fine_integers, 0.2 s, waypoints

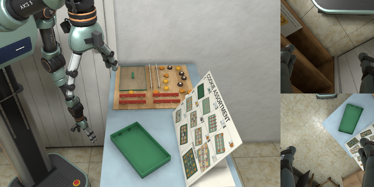R 622 -11 1378, 0 0 -100, 0 100 0, 126, tips 0 -75 146, 12 74 147, -12 74 147. L 99 303 525, 10 7 -99, -99 3 -10, 126, tips 0 75 146, 12 -74 147, -12 -74 147. Base. Camera 1031 -353 1741, -47 62 -63, 80 60 0
62210,-1126,137809,1,-31393,26,12610,0,-7490,14558,1152,7364,14674,-1152,7364,14674,9923,30309,52502,-21060,21648,-259,12610,0,7481,14560,1152,-7363,14674,-1151,-7363,14674,0,0,0

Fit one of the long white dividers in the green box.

62177,-1135,137838,1,-31404,13,12610,0,-7487,14560,1152,7360,14675,-1151,7360,14675,10053,30282,53621,-21052,21639,-263,12610,0,7281,14560,1151,-7163,14674,-1152,-7163,14674,-38,-1,-11
